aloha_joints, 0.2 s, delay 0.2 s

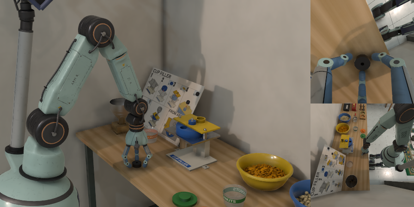R joints -4 17 132 -3 21 -117, 319 25 779, -1 0 -100, -56 83 0, 54, tips 0 -36 147, 30 17 146, -30 17 146. Torso joints 181. Base. Camera -334 -1313 1584, 46 82 -34, 87 -49 -1
[-0.074, 0.288, 2.311, -0.047, 0.364, -2.047, 0.38, 0.000, -0.036, 0.147, 0.030, 0.017, 0.146, -0.030, 0.017, 0.146, 0.181, 0.000, 0.000, 0.000]

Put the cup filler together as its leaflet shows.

[-0.075, 0.288, 2.312, -0.047, 0.364, -2.047, 0.30, 0.000, -0.027, 0.147, 0.024, 0.014, 0.146, -0.024, 0.014, 0.146, 0.181, 0.000, 0.000, 0.000]
